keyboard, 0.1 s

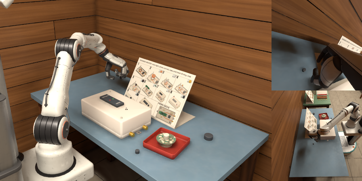R -107 670 1667, 1 100 -1, 98 -1 19, 15, tips 24 41 154, 25 92 156, 9 62 106, -14 57 94, -30 56 85. Base. Camera 787, 1 41 91, 100 -2 0

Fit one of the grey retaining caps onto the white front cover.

> f12 w3 l1
